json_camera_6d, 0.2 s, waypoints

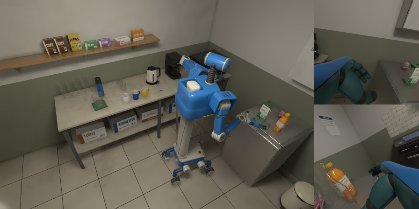R 1044 185 1788, 84 -2 53, 45 58 -68, 96, tips 15 -21 118, 21 115 119, 4 115 120. L 786 -238 2063, 50 87 -1, -75 42 -50, 34, tips 15 -23 124, 22 -71 125, 4 -71 125. Base. Camera 1433, 1 -75 -66
{"right": {"position": [1.044, 0.185, 1.788], "rotation": [0.291, -0.818, -0.497, 0.449, 0.575, -0.684], "gripper": 0.096, "thumb": [0.015, -0.021, 0.118], "index": [0.021, 0.115, 0.119], "middle": [0.004, 0.115, 0.120]}, "left": {"position": [0.786, -0.238, 2.063], "rotation": [0.430, -0.256, -0.865, -0.755, 0.424, -0.501], "gripper": 0.034, "thumb": [0.015, -0.023, 0.124], "index": [0.022, -0.071, 0.125], "middle": [0.004, -0.071, 0.125]}, "base": [0.000, 0.000, 0.000]}

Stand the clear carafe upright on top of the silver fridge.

{"done": true}
